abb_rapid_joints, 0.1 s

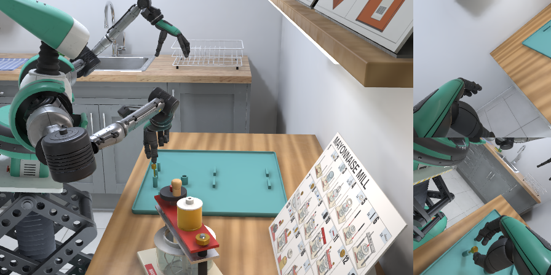R joints 128 87 -109 134 124 -68 -47, 333 -187 107, 0 1 -100, 0 100 1, 20, tips 15 29 124, 24 65 125, 6 65 126, -10 40 66, -21 39 60. L joints 95 66 -42 86 86 -97 -3, 529 395 293, 0 1 -100, -94 34 1, 96, tips 15 12 123, 21 -106 124, 4 -106 125, -13 -107 122, -28 -104 102. Torso joints 202. Base. Camera 107 -1458 640, 28 90 -35, 96 -29 0
T_ROB_R: MoveAbsJ [127.7,87.0,-109.0,133.8,123.6,-68.4,-47.1], vmax, fine, tool0;
T_ROB_R: g_MoveTo 20.2;
T_ROB_R: Set_thumb [15.0,29.3,124.2];
T_ROB_R: Set_index [23.8,64.6,125.4];
T_ROB_R: Set_middle [6.3,64.5,125.6];
T_ROB_R: Set_ring [-9.8,40.3,66.3];
T_ROB_R: Set_little [-21.4,39.2,59.7];
T_ROB_L: MoveAbsJ [95.1,66.5,-41.7,85.9,85.5,-96.7,-3.2], vmax, fine, tool0;
T_ROB_L: g_MoveTo 96.0;
T_ROB_L: Set_thumb [15.1,12.0,123.1];
T_ROB_L: Set_index [21.1,-105.7,124.2];
T_ROB_L: Set_middle [4.0,-106.2,125.3];
T_ROB_L: Set_ring [-12.5,-106.9,121.5];
T_ROB_L: Set_little [-28.1,-104.4,102.2];
Set_torso [202.2];
Set_base [0.0,0.0,0.0];

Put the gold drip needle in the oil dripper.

T_ROB_R: MoveAbsJ [126.1,87.3,-109.8,133.9,122.2,-67.0,-48.1], vmax, fine, tool0;
T_ROB_R: g_MoveTo 20.6;
T_ROB_R: Set_thumb [15.1,29.4,124.3];
T_ROB_R: Set_index [24.1,64.1,126.2];
T_ROB_R: Set_middle [6.3,64.1,125.7];
T_ROB_R: Set_little [-21.1,39.7,59.6];
